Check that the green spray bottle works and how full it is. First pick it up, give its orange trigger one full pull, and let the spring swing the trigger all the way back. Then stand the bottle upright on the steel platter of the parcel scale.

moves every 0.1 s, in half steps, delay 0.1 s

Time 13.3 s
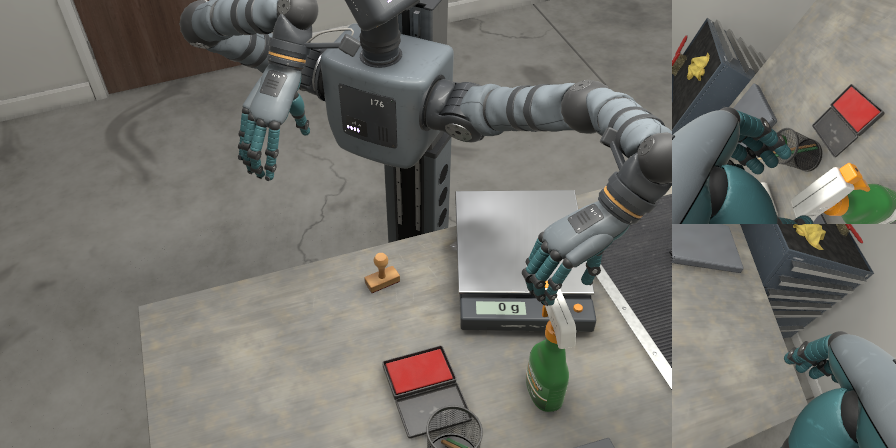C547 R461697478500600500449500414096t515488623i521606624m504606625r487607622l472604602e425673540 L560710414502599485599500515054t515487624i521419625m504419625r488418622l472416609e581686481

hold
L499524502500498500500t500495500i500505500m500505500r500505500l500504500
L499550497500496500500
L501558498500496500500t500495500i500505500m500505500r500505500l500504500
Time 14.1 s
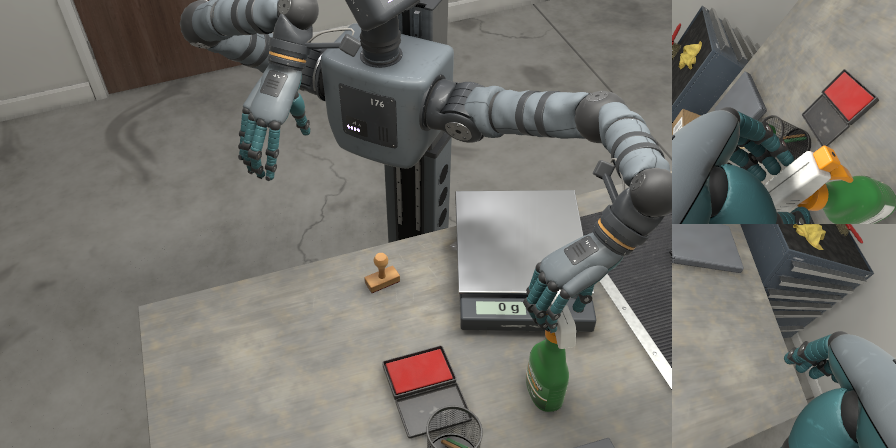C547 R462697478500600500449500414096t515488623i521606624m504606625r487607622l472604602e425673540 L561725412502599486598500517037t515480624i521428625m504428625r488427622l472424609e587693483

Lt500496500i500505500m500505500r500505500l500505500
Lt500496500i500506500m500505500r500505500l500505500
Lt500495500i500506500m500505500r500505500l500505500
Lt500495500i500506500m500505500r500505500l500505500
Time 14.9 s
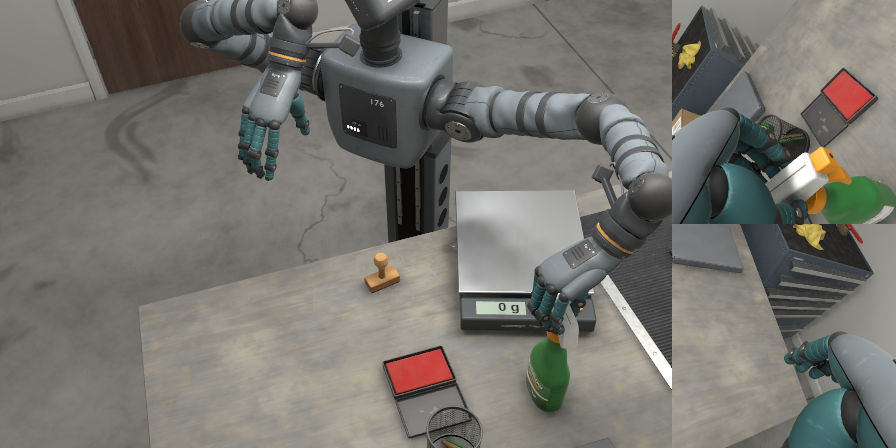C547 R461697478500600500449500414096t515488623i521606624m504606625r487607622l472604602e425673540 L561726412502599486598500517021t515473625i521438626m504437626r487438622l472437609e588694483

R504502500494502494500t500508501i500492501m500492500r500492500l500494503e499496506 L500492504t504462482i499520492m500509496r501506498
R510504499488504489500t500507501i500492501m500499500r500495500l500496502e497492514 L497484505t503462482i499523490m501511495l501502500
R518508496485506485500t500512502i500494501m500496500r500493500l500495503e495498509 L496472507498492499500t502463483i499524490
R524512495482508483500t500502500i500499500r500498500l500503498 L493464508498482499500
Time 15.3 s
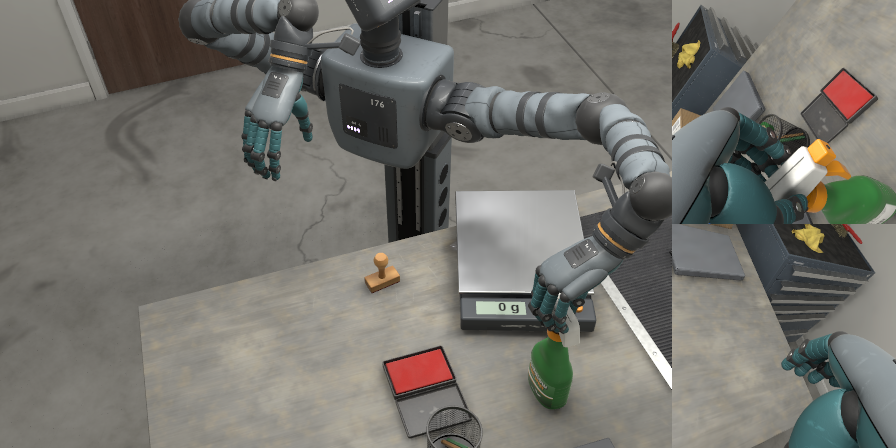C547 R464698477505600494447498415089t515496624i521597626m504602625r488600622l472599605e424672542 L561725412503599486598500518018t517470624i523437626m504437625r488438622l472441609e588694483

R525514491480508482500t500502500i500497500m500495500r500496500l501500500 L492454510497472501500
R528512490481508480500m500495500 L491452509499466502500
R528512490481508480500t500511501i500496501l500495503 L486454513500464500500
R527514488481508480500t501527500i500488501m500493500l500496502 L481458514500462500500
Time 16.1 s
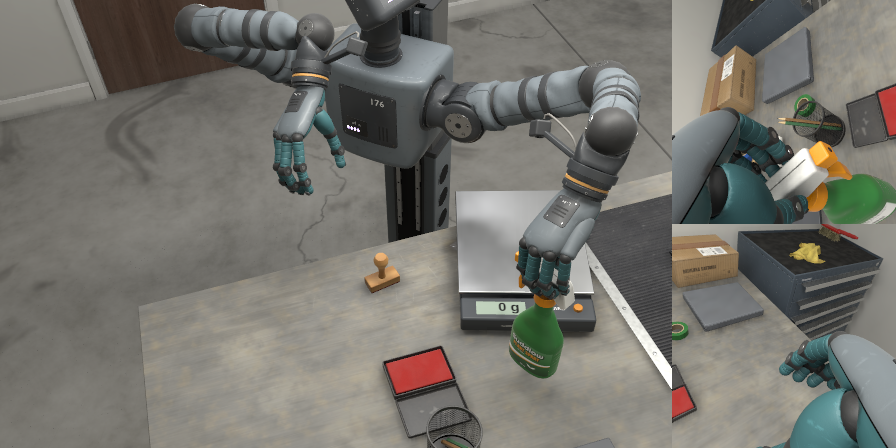C547 R477703470529589465435491424075t515503625i521593626m504594625r488595622l473595607e422675541 L554709416510599489577500564018t517470624i524438626m505438625r488438622l473442609e590686492

R529514489481506480500t500498499 L463480525499462502500r500507497
R527514488480508482500 L463484525499462502500
R527514488482508483500 L463488525500462500500
R529514489482508483500 L463490525500462500500
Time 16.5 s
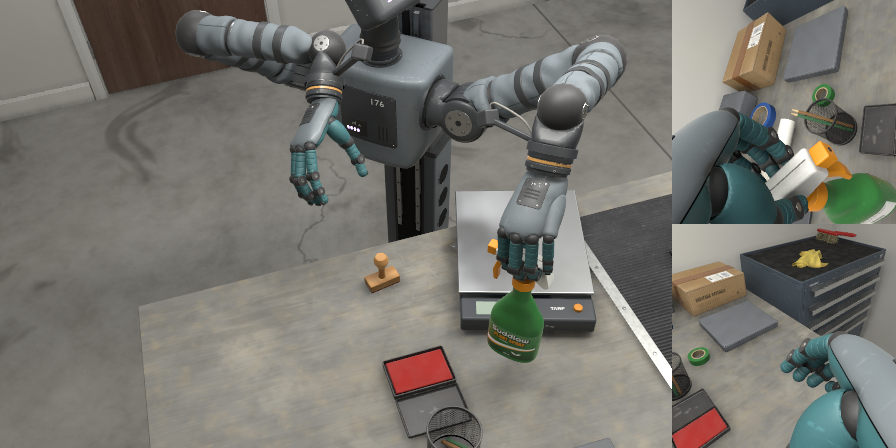C547 R484706466539578451430490429080t515500624i521594625m504594625r488595622l473592608e422676538 L546706421513599491555500584018t517471624i524438626m505438625r488438622l473442609e588678499

R528516490481508480500 L460490526500462500500e472468510
R526514489481508480500 L460492526499462502500e476480498
R527514488481508480500 L461492524499460502500e473482494
R530516487480508482500e527506472 L463494525502460501500e467482489
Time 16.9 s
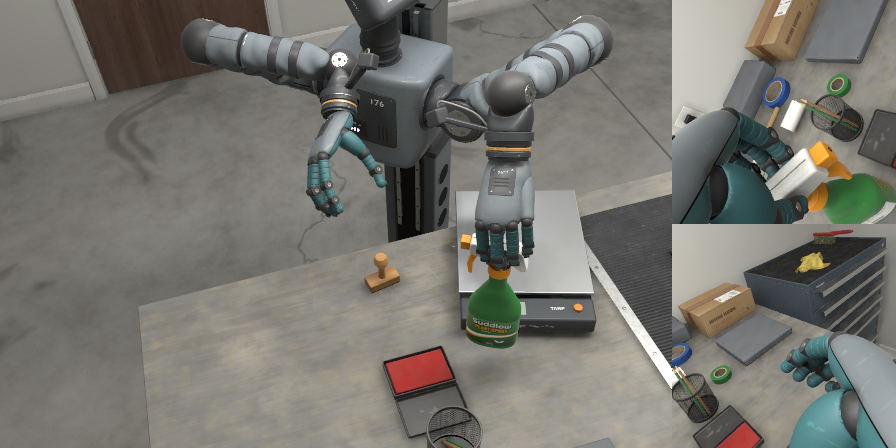C547 R490709462545564438424491435080t515499624i521594625m504594625r488595622l473592608e425678533 L538705426514599495529500596018t517471624i524438626m505438625r488439622l473442609e582671502

R529514489480508482500 L463494525502462501500e467482486
R529514489483508481500 L463494525500462500500e464482482
R527516488483508481500 L460494526500462500500t500462482m500510496e461484480
R528514486480508482500 L460496526500462500500e458486477
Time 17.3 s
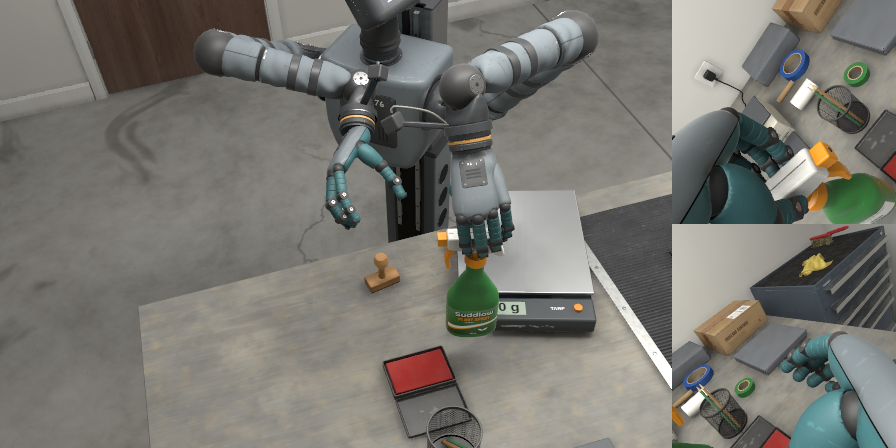C547 R497712458549549428420493441080t515499624i521594625m504594625r488595622l473592608e431679527 L530705431515599500499500600018t517471624i524438626m505438625r488439622l473442609e575667500

R528514486480508482500 L463496525500462500500e456490476
R530514487481508480500e535536458 L464496524500462500500e453492474
R530516487481508480500e535542458 L467496523500462500500e455496470
R528514486482508483500e538536464 L473496519500462500500e461504463
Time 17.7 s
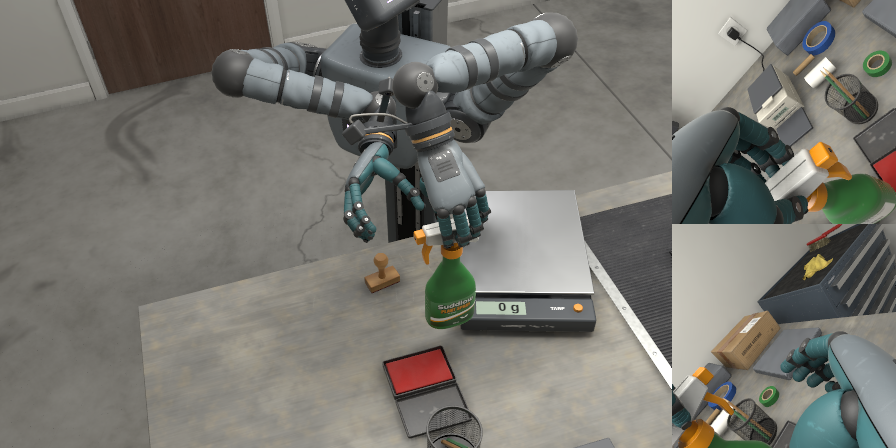C547 R504715454550530419415497447080t515499624i521594625m504594625r488595622l473592608e439685519 L522705436514599504471500596018t517471624i524438626m505438625r488438622l473442609e566664495

R522512489484506484500e530536471 L481498514500468500500e469512462
R516508493487506486500e522532478 L487498511502476501500e477514467
R506502497492504493500 L492496510502486501500e486508481
R501500503497500498500
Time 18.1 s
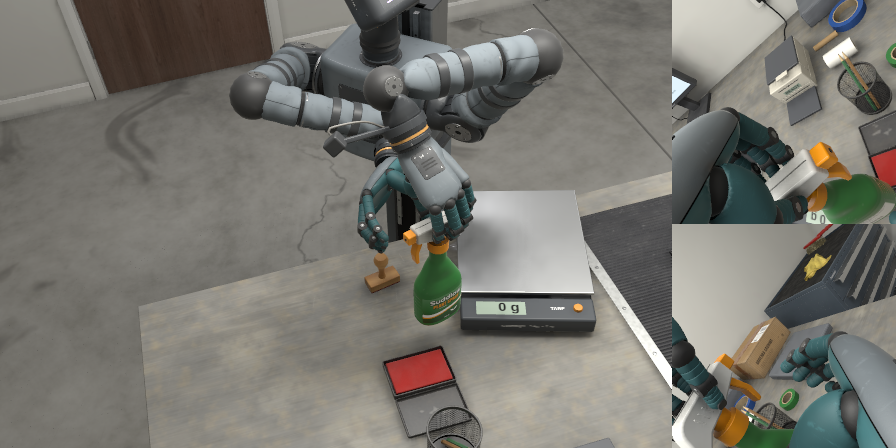C547 R508716451548516414413500451080t515499624i521594625m504594625r488595622l473592608e446692512 L518705439513599508451500587018t517471624i524438626m505438625r488438622l473442609e560666488

hold
Li496524489r501507497
hold
hold
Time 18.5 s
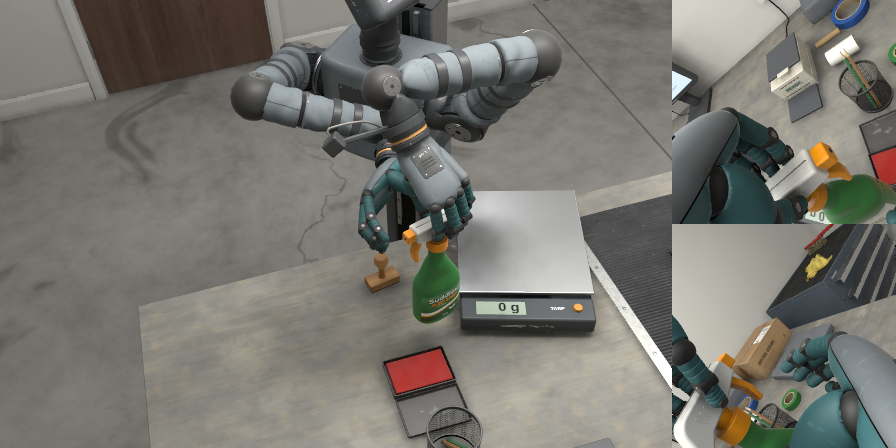C547 R508716451549515414413500451080t515499624i521594625m504594625r488595622l473592608e447693512 L518705439513599508450499586018t517471624i524438626m505438625r488438622l473442609e559666487

R498498503 L499496502
R497496505
hold
Lr501506498
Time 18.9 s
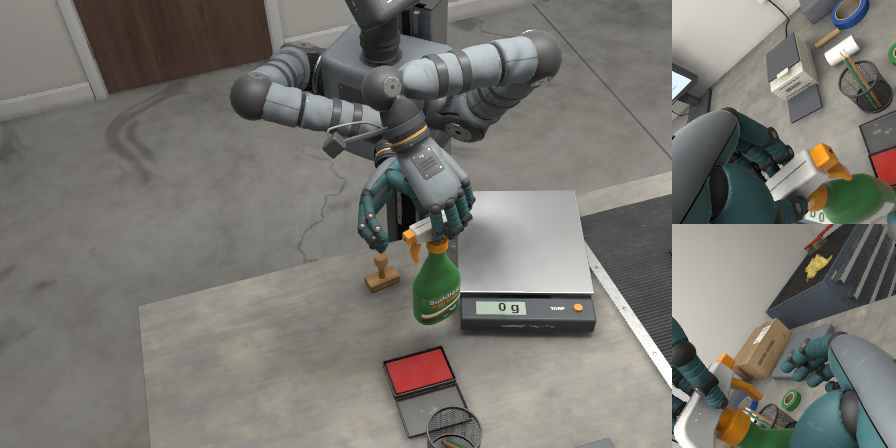C547 R508716451549515414413500451080t515499624i521594625m504594625r488595622l473592608e446692512 L518705439513599508450499587018t517471625i524438625m505438625r488438622l473442609e559666487

hold
hold
R510500487
R519500469500496500500e510524487
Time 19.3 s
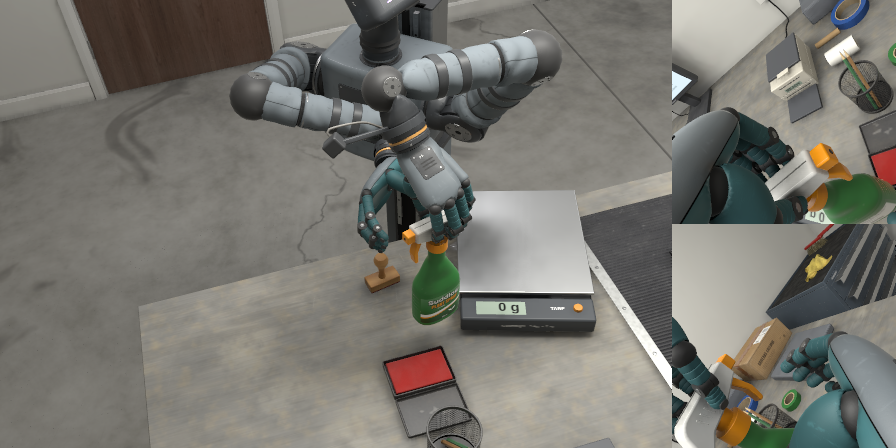C547 R508716451549515414413500451080t515499624i521594625m504594625r488595622l473592608e446692512 L518705439513599508450499587018t517471625i524438625m505438625r489438622l473442609e559666487

R524500461498494499500e509536484
R522500460498496499500t500504500i500496500m500497500r500497500l499500500e514528487 L499496502
R520500468t500506501i500497501m500499500r500496500
R514498478t500517501i500492501m500496500r500493500l500498501
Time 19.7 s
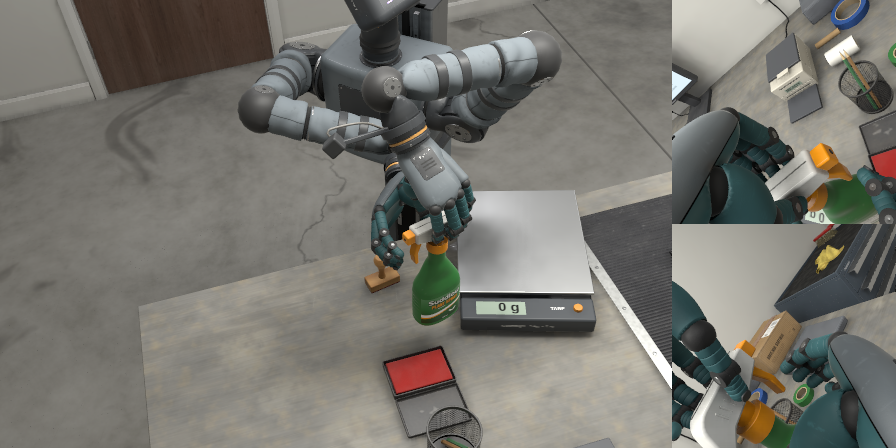C547 R514716441551514415414500448076t515502624i521592625m504593625r488594622l473591609e449698509 L518705438513599508450499587018t517471625i524438625m505438625r489438622l473442609e559666487

R508498490t500505500i500495500m500496500r500497500l500496500
R500494500t500506499i500492499m500490500r500493500l500491500
R498494503t500495499i500503499m500488500r500489500l500490500
R500494504m500488500r500488500l500489500
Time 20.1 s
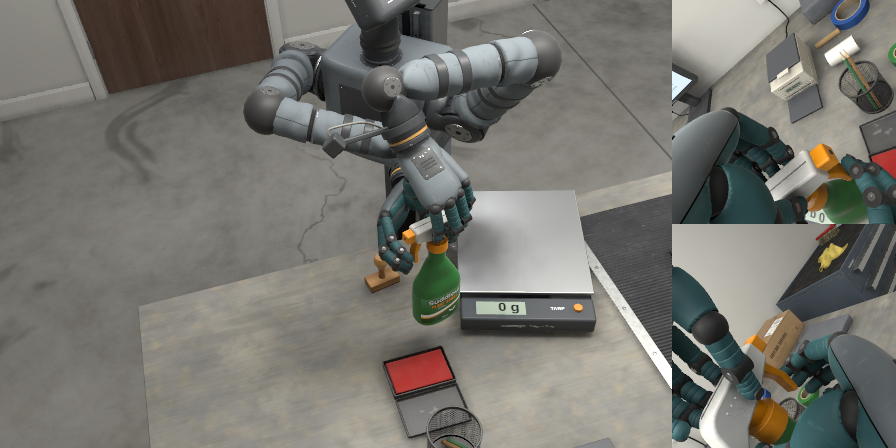C547 R515716439551515415414500448060t515510624i521586625m504585625r488586622l473582609e451698509 L518705439513599508450499587018t517471625i524439625m505438625r489438622l473442609e559666487

R503496506t500502500i500498500m500498500r500496500l500501500
R505496507t501520499i500488500m500497499
R507496508t502534494i500480499m501493498
R507498508t503539490i499477497m501488497
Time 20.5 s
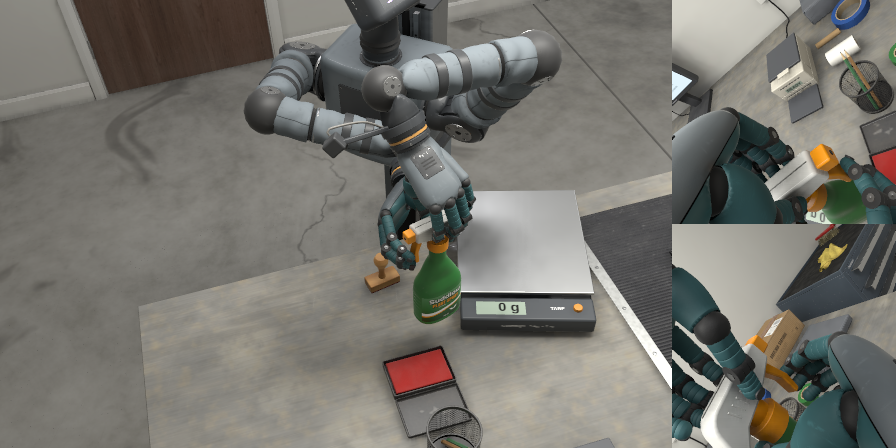C547 R516716439551515415414500448054t515514624i521585625m503582626r488579622l473580609e452698509 L518705439513599508450500587018t516471625i524439625m505438625r489438622l473442609e559666487

R505498507t503532491i499477497
R502496505t504532489i500471494m500487497r500495500l500495500
R503496506r500492500l500493500
R504496509t504533489i500470494m500488498l500493500
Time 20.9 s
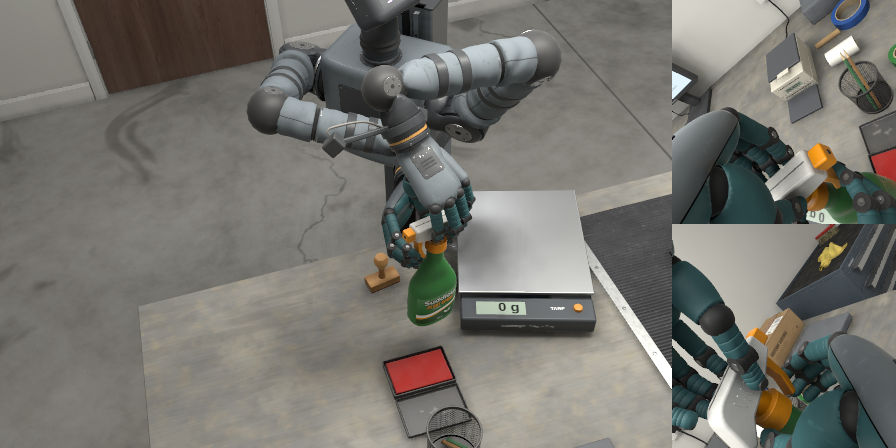C547 R517716440551515415414500448040t515523624i521582625m504574624r488576622l473578609e453698508 L518704439512599508450499586018t516471624i524439625m505438625r489438622l473442609e559666487

R506496510t504533488m501491498r500496500
R507496508i499469493m501495499
hold
hold
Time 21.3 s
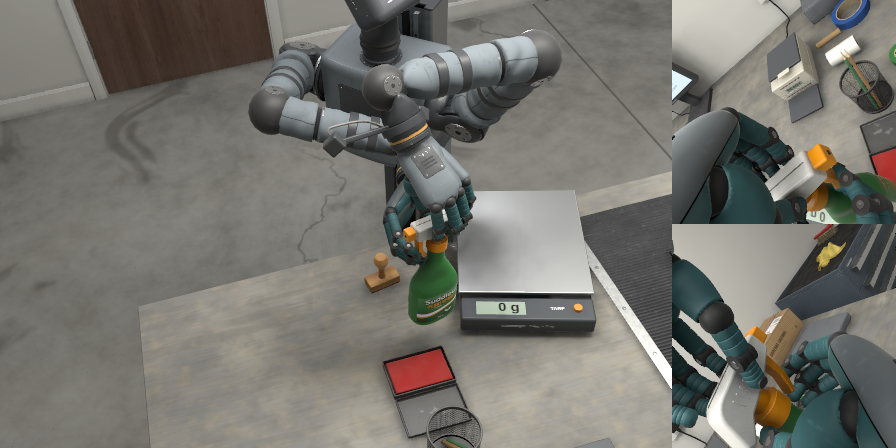C547 R518716440551515415414501449038t516524624i521583625m503570624r488571622l473573609e454698508 L518704439512599508450499586018t516471624i524439625m505438625r489438622l473442609e559666488

R502496505t502525492i499476496m501496499
R500496504t501509499i500492500m500499500 Lt503462482i496524489r500507497
R498496503t500499500i500501500m500501500r500501500l500501500
R495496502t500499500i500501500m500501500r500502500l500502500 Li499523491
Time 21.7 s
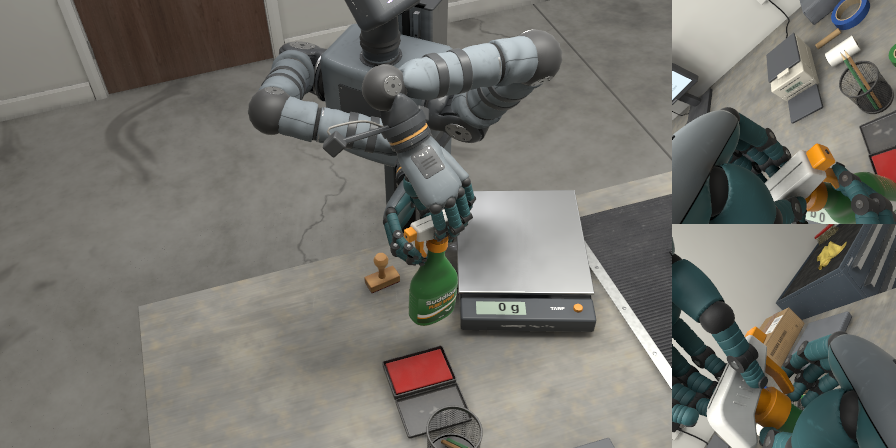C547 R518716440551514415414501448040t515523624i521585626m503571625r488571622l473573609e454698508 L518704439512599508450499587018t515471624i518438625m505438625r488438622l473442609e559666488

R493496501t500500499i499500500m501500499r500503500l500503500 Li503519493
R493496501t500502499i500499500m501499499r500503500l500503500 Li501521492r501505498
R495498502t500497499i500501500m501503499r500507500l500507500 Li499523490
R493498501t501489500i500507500m502510499r500514500l500513500 Li501522491
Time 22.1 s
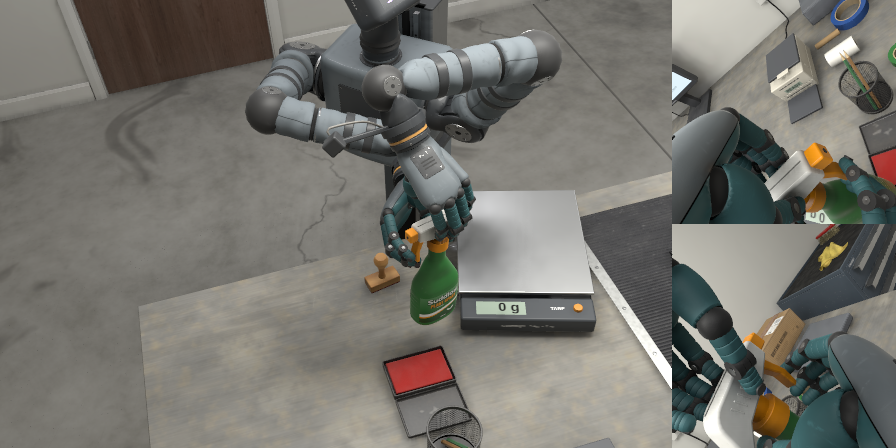C547 R516716440552514416415500448053t515516624i522590625m502578625r488574622l473576610e452698508 L518704438512599508450499587018t515470624i519438626m505438625r489438621l473442609e559666488

R493498501t501482500i499514499m502517499r500516500l500515498 Li499523490r500505498
R493498501i499513499m503520500r500514500l500511497 Li497525489
R494502506t500492500i500505500m503516499l500506498 Li498524490
R491504516i500497501m500502501 Li500523491r500504499
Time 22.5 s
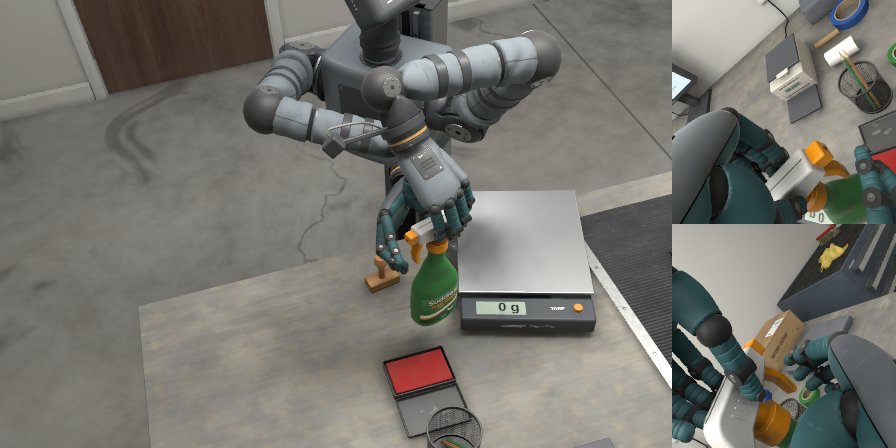C547 R515715439551514415415500448087t515499624i521605624m505598625r488593622l473591609e451698509 L518705438513599508450499587017t516470624i517437625m505438625r489440620l473442609e559666487

R470498545t500501501i500494501m499495501 L500494504498500499500i504522492r500501500
R447492571i500497500 L499494506498502499500
R428492572t500501500i500498499 L506494515500510500500t501464483i502524490r500503499
R425496557i500502498 L519496527500522500500i499526489m500511495
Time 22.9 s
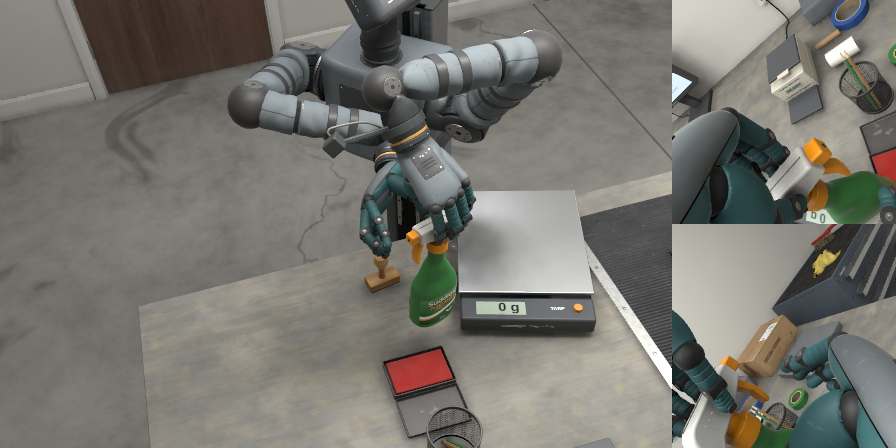C547 R507715449551514415415500448081t515499625i521595627m504595625r487594622l472594607e444696511 L518705439513599507451500587018t517470624i522437626m505438625r489439621l473442609e559666488

R454500534i501504498 L535496540500530500500
R486500513i501505498 L545496550500534500500i501524490
Ri501505498 L555496562500536500500i505523492
Ri500504498 L561496571500538500500e588540544
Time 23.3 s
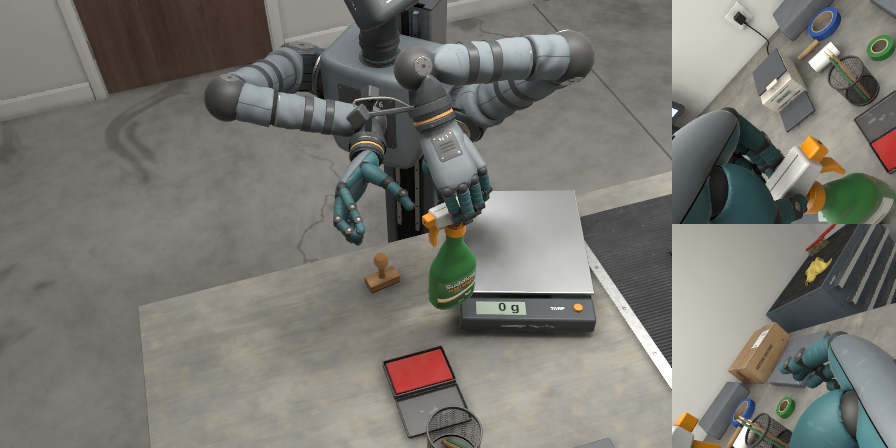C547 R499715455551514415415500448080t515499624i521594628m504595625r487594622l472595607e434695515 L527705448514599504473500596017t517470624i515437626m504439625r488441620l473442609e573670491

Ri500504498 L561498575501538498500t500464483i503524491e586542559
Ri500504498 L562498578501536498500i499525489e578554557
Ri500504498 L563498576501536498500e572572540
Ri500504498 L562500573501536498500
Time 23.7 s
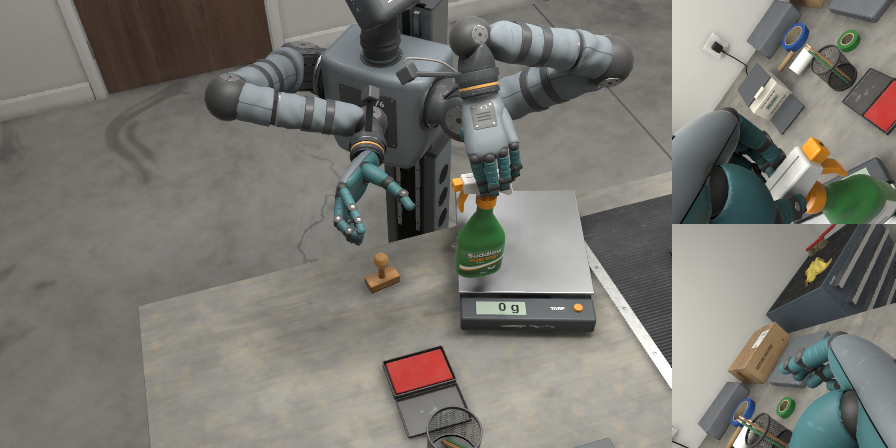C547 R499715455551514415415500448080t515499624i521594628m504595625r487594622l472595607e434695515 L541705464515599499501501600017t516470624i516437626m504438625r488440621l473442609e592681503

Ri500504498 L551502560503530499500i505523491e540580495
Ri500505498 L542500548503522499500e528556511
Ri500505498 L537498545501520498500t500464483i502525490e526540535
Ri500505498 L536500547501522498500e526540544
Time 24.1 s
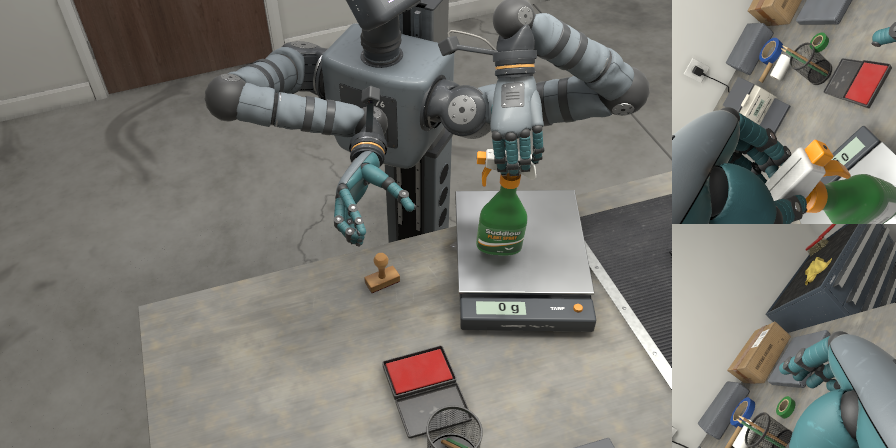C547 R499715455551514415415500448080t515499624i521594628m504595625r487594622l472595607e434695515 L552707475514599496523500597018t516470624i522437626m505438625r488438621l473442609e602698505

Ri501504498 L537502545501526498500e525546546
Ri501504498 L536504543500530500500e521548548
Ri500504498 L530506537500528500500e515544538
Ri500504498 L521504528500524500500e510536524
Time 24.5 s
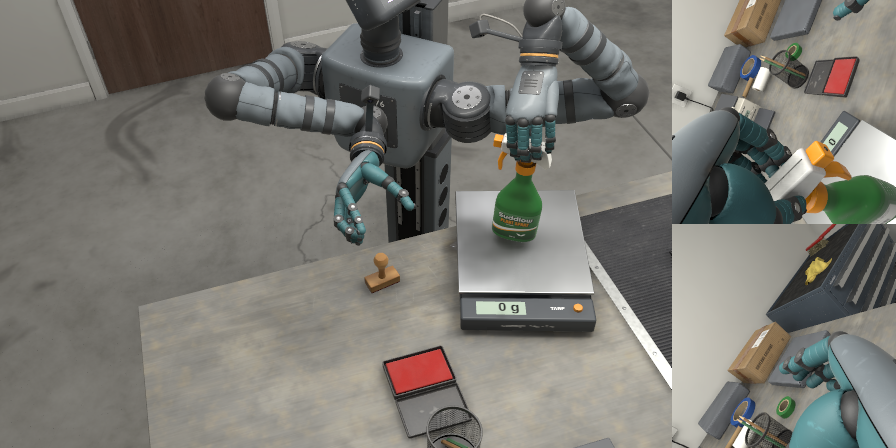C547 R499715455551514415415500448080t515499624i521594628m504595625r487594622l472595607e434695515 L560709484513599493543500590018t516470624i522438626m505438625r488438621l473442609e607708515

Ri500504498 L510500515500514500500e504518514
Ri500504498
Ri500504498 L498496503
Ri500504498
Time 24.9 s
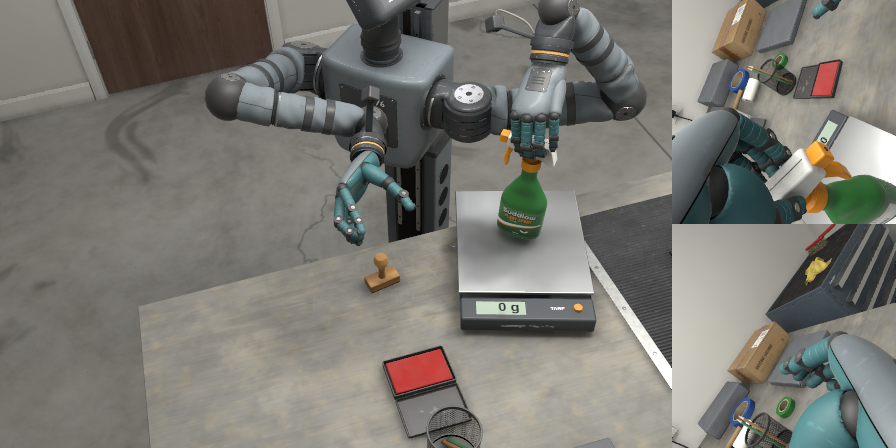C547 R499715455551514415415500448080t515499624i521593628m504595625r487594622l472595607e434695515 L562709486512599492551500586018t516470624i522438626m505438625r488438621l473442609e608713518

Ri501505498
Ri501505498
Ri500505498
Ri500504498 L499494506
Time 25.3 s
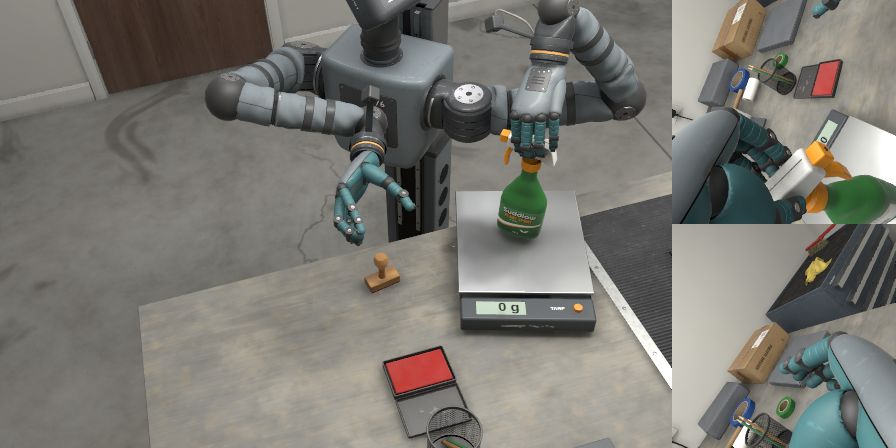C547 R499715455551514415414500448080t515499624i521594628m504595625r487594622l472595607e434695515 L562709486512599493550500586018t516470624i522438626m505438625r488438621l473442609e608713518

R500498504i500504498
Ri500504498
Ri500504498 Li498525489r500504499
Ri500504498
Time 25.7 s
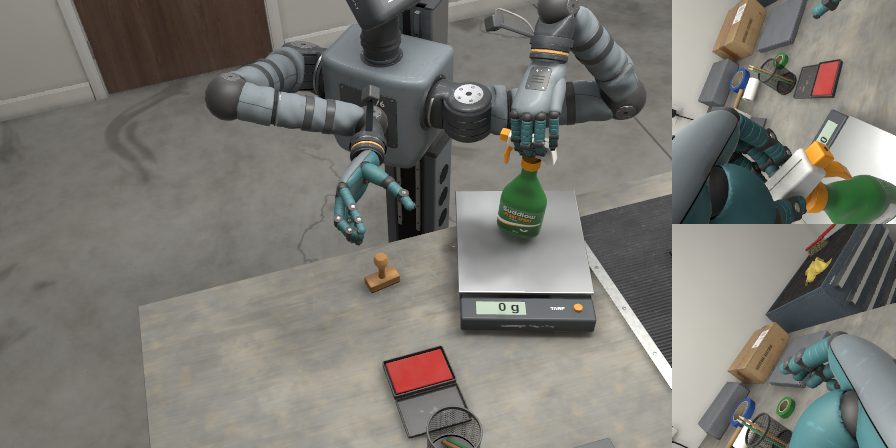C547 R499715455551514415414500448080t515499624i521594628m504595625r487594622l472595607e434695515 L562709487512599492550500586018t516470624i521438626m505438625r488438621l473442609e608713519

Ri501504498 L499506502497500496500e502506508
Ri501504498 L498518503494500494500i504524490e504514525
Ri500505498 L498520503493500496500e504518534
Ri500505498 L500514504t501465484i501523490e501512528
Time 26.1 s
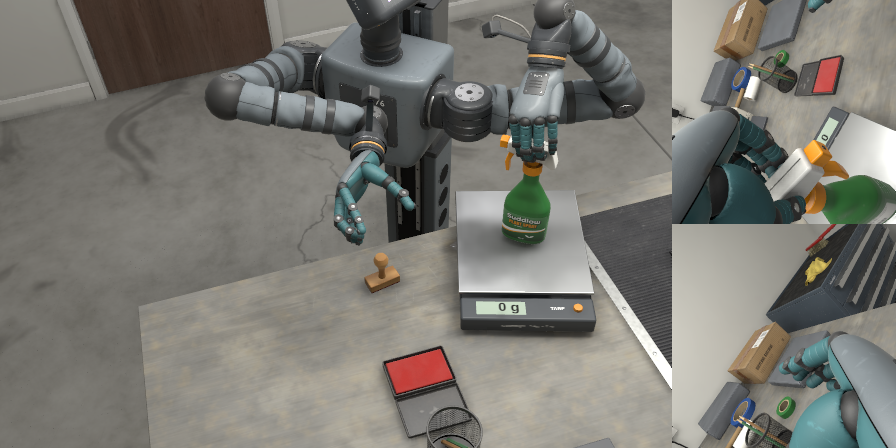C547 R499715455551514415414500448080t515499624i521593628m504595625r487594622l472595607e434695515 L562712486515598490550501586018t515470624i521438626m504438625r488438622l473442609e609714521

Ri500505498 L500510504t500482495i497512496m500505498r500503499e499508518
Ri500504498 L498502503t500499500i497500500m499500500r500502499e500500521
R499500502i500504498 Lt500501500i499498500m500499500r500500499l500499500
Ri500504498 Li499498500m500498500r500499500l500498500
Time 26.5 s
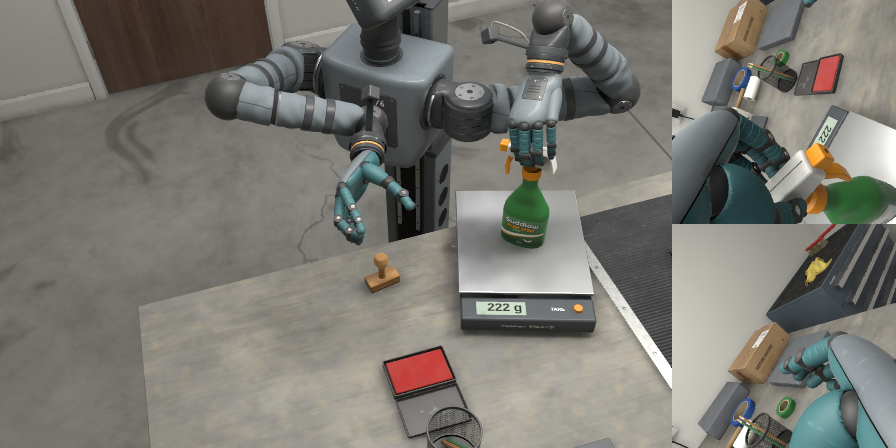C547 R499715455551514415414500448080t515499624i521594628m504595625r487594622l472595607e434695515 L562714487515598489550502586021t515473625i519437626m504437625r488438621l473442609e609716527

Ri500504498 Lt500501500i499498500m500498500r500498500l500497500
Ri501504498 Lt500502500i499497500m500497500r500497500l500496500
Ri501504498 Lt500507499i501492499m500492499r500491500l501490500
Ri500504498 Lt500511500i502488500m500487500r500486500l499484500
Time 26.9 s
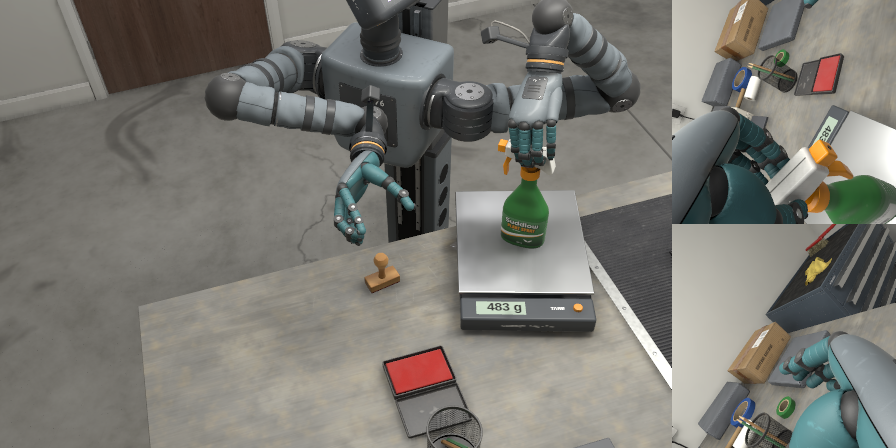C547 R499715455551514415414500448080t515499624i521593628m504595625r487594622l472595607e434695515 L562714487515598489550502586026t515475625i518433626m504434625r488435621l473437609e609715527

Ri500504498 Lt500514500i502485500m500484500r500485500l500480500
Ri500505498 Lt500514500i501485500m500484500r500486500l500481499
Ri500505498 L498492503m500491500r500489500e499492506
Ri500505498 L497480505i501496500e497478519
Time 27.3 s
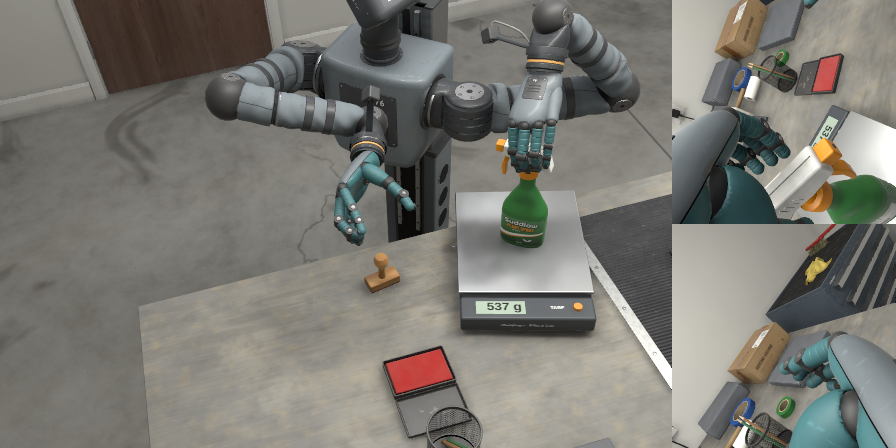C547 R499715455551514415414500448080t515499624i521594628m504595625r487594622l472595607e434695515 L562714486515598489550502586061t515491624i520415626m504414625r488416622l473413609e609715527

Ri500504498 L497462505i501499500l500499500e492458530
Ri501504498 L496442507e488442525
Ri501504498 L493426508e483432518
Ri500504498 L492416507
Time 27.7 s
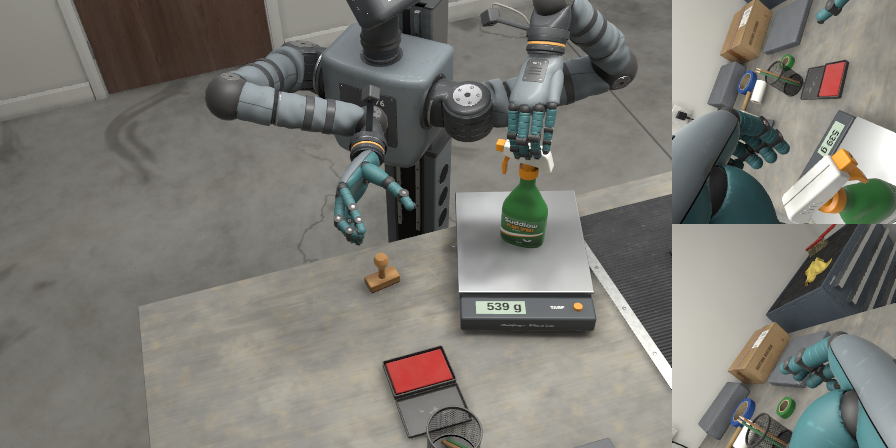C547 R499715455551514415414500448080t515499624i521594628m504595625r487594622l472595607e434695515 L562704487515598489550502586066t515494624i521413626m504413625r488412621l473410609e607706533

Ri500504498 L492416507
Ri500504498 L493430508
Ri500504498 L496452507
Ri500505498 L500478504
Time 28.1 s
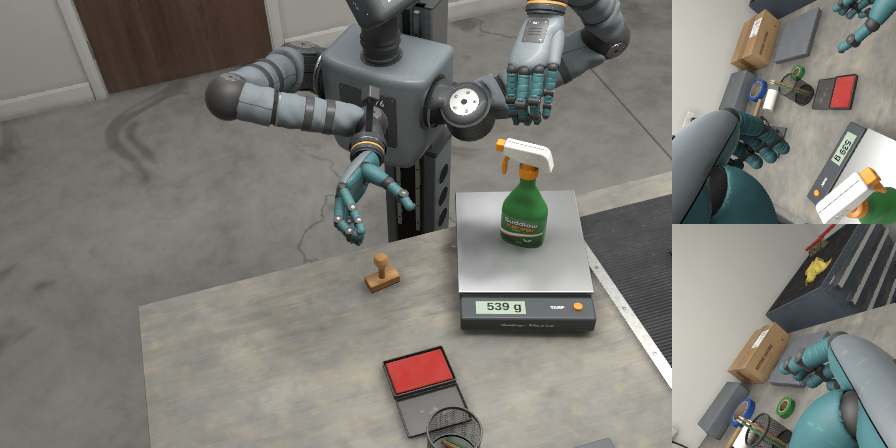C547 R499715455551514415414500448080t515499624i521593628m504595625r487594622l472595607e434695515 L560687488515598489550502586066t515494624i521413626m504413625r488412621l473410609e601690535

Ri500505498
Ri500505498
Ri501504498
Ri501504498
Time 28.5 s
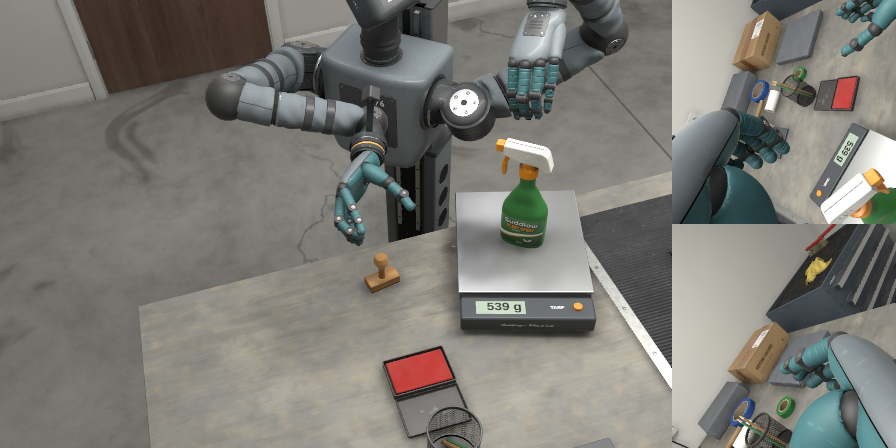C547 R499715455551514415414500448080t515499624i521594628m504595625r487594622l472595607e434695515 L560686488515598489550502586066t515494624i521413626m504413625r488412621l473410609e601689535

Ri500504498
Ri500504498
Ri500504498
Ri500504498
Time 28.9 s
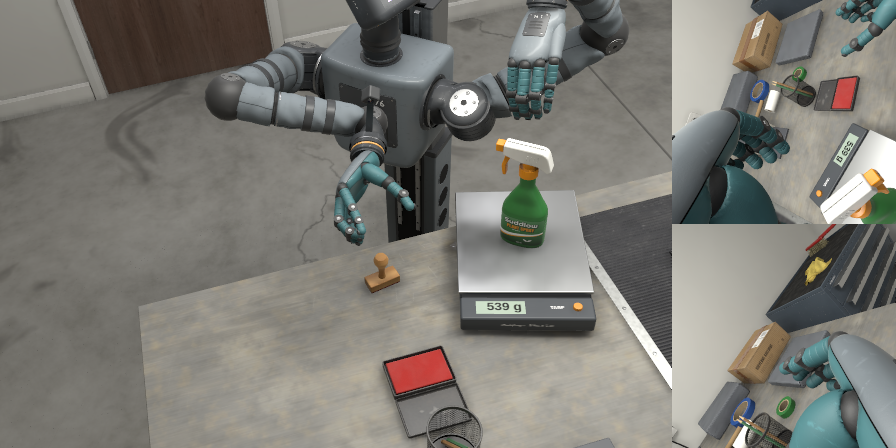C547 R499715455551514415414500448080t515499624i521594628m504595625r487594622l472595607e434695515 L560686488515598489550502586066t515494624i521413626m504413625r488412621l473410609e601689535

Ri500504498
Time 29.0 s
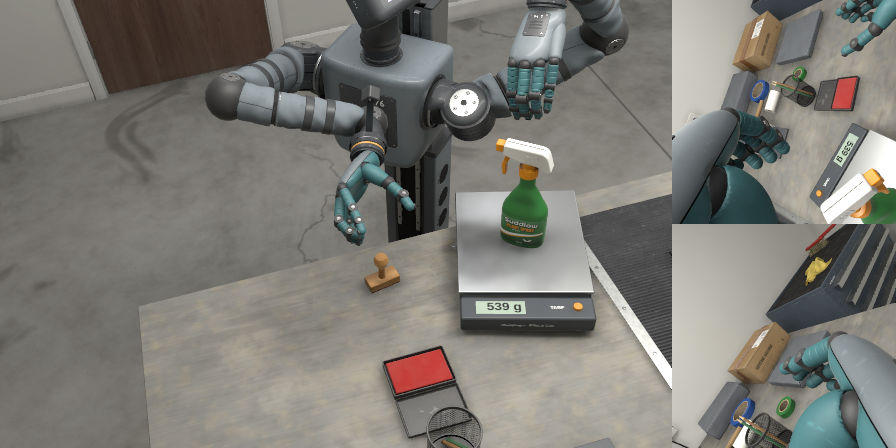C547 R499715455551514415414500448080t515499624i521593628m504595625r487594622l472595607e434695515 L560686488515598489550502586066t515494624i521413626m504413625r488412621l473410609e601689535

Ri500505498
Ri501505498
Ri501505498
Ri500504498
Ri500504498
Ri500504498
Ri500504498
Ri500504498
Ri500504498
Ri501504498
Ri501504498
Ri500505498
Ri500505498
Ri500505498
Ri500504498
Ri500504498
Ri500504498
Ri500504498
Ri501504498
Ri501504498
Ri500504498
Ri500505498
Ri500505498
Ri500505498
done
